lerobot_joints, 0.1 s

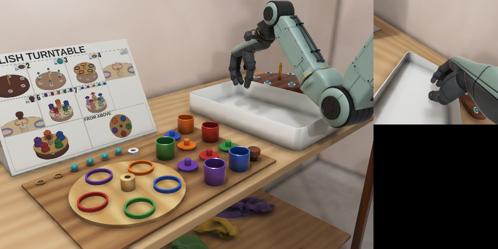R joints 25 22 107 3 -92 -4, 636 -226 913, 1 -1 -100, 94 -35 1, 24, tips 19 34 149, 31 78 151, 8 78 150, -13 48 79. Torso joints 600. Base. Camera 8 791 1245, 60 -70 -38, -76 -65 -1
{"j1.pos": 24.8, "j2.pos": 22.3, "j3.pos": 107.4, "j4.pos": 2.6, "j5.pos": -92.2, "j6.pos": -3.7, "grip.pos": 21, "thumb_x.pos": 18.9, "thumb_y.pos": 34.4, "thumb_z.pos": 149.3, "index_x.pos": 31.1, "index_y.pos": 77.5, "index_z.pos": 150.5, "middle_x.pos": 7.8, "middle_y.pos": 77.7, "middle_z.pos": 150.0, "ring_x.pos": -13.4, "ring_y.pos": 48.1, "ring_z.pos": 79.2, "t1.pos": 600.5, "forward.pos": 0.0, "left.pos": 0.0, "turn_left.pos": 0.0}

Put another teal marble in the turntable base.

{"j1.pos": 18.4, "j2.pos": 21.0, "j3.pos": 109.5, "j4.pos": 2.1, "j5.pos": -93.3, "j6.pos": -2.9, "grip.pos": 21, "thumb_x.pos": 19.0, "thumb_y.pos": 34.3, "thumb_z.pos": 149.3, "index_x.pos": 31.0, "index_y.pos": 77.6, "index_z.pos": 150.5, "middle_x.pos": 7.8, "middle_y.pos": 77.8, "middle_z.pos": 149.9, "ring_x.pos": -13.4, "ring_y.pos": 48.5, "ring_z.pos": 78.8, "t1.pos": 600.5, "forward.pos": 0.0, "left.pos": 0.0, "turn_left.pos": 0.0}
